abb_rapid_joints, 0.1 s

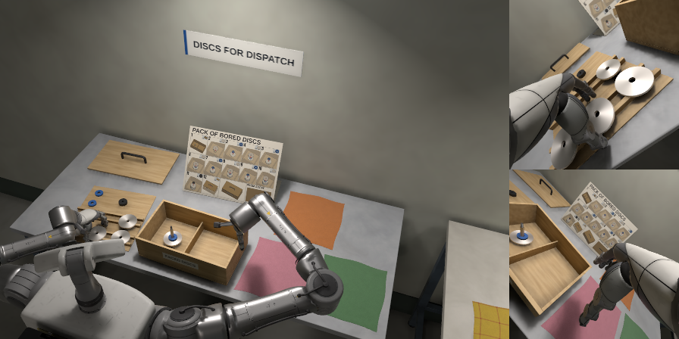R joints 68 73 -52 115 -107 69 -139, 575 -209 233, 0 0 -100, 95 30 0, 104, tips 9 -10 133, 25 112 135, 6 113 135, -11 113 131. L joints 4 69 -24 126 34 -58 47, 535 404 29, 3 0 -100, -100 8 -3, 86, tips 10 0 134, 25 -102 135, 7 -102 135, -11 -43 71. Torso joints 690. Base. Camera -433 -581 1539, 70 23 -68, 33 -95 2
T_ROB_R: MoveAbsJ [67.6,73.5,-51.9,114.6,-107.4,69.5,-138.5], vmax, fine, tool0;
T_ROB_R: g_MoveTo 103.7;
T_ROB_R: Set_thumb [8.8,-10.0,133.1];
T_ROB_R: Set_index [24.9,112.2,134.9];
T_ROB_R: Set_middle [6.5,112.7,135.3];
T_ROB_R: Set_ring [-11.4,113.1,131.3];
T_ROB_L: MoveAbsJ [4.3,69.3,-24.3,125.8,34.4,-57.8,46.9], vmax, fine, tool0;
T_ROB_L: g_MoveTo 86.1;
T_ROB_L: Set_thumb [10.3,0.0,134.0];
T_ROB_L: Set_index [25.4,-102.0,135.5];
T_ROB_L: Set_middle [6.7,-102.4,135.3];
T_ROB_L: Set_ring [-10.9,-43.3,71.4];
Set_torso [690.4];
Set_base [0.0,0.0,0.0];

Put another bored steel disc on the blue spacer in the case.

T_ROB_L: MoveAbsJ [4.0,68.8,-24.4,126.2,33.0,-58.4,47.7], vmax, fine, tool0;
T_ROB_L: g_MoveTo 75.9;
T_ROB_L: Set_thumb [11.3,-6.0,134.0];
T_ROB_L: Set_index [25.4,-95.0,135.5];
T_ROB_L: Set_middle [6.7,-95.4,135.3];
T_ROB_L: Set_ring [-11.0,-43.1,71.4];
Set_base [-0.1,0.1,0.0];
